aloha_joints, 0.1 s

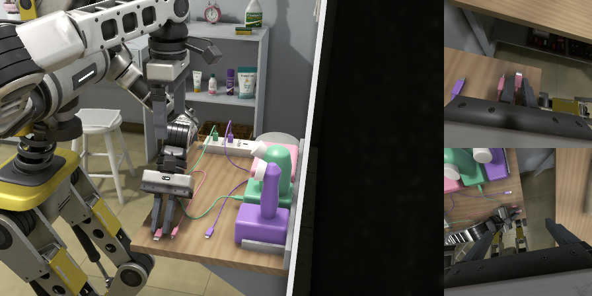R joints 134 45 -105 108 -56 97 -118, 365 -174 1106, 0 0 -100, 0 -100 0, 110. L joints 45 8 -68 104 -124 71 168, 327 -157 837, -2 -64 -77, -100 3 0, 15. Torso joints 362. Base. Camera 590 -914 1438, -15 88 -45, 98 18 2
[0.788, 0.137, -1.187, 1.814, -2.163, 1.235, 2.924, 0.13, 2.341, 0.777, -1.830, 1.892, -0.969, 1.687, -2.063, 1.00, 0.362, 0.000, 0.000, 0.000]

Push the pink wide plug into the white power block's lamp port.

[0.811, 0.142, -1.167, 1.844, -2.146, 1.269, 2.943, 0.00, 2.341, 0.777, -1.830, 1.892, -0.969, 1.687, -2.063, 1.00, 0.363, 0.000, 0.000, 0.000]
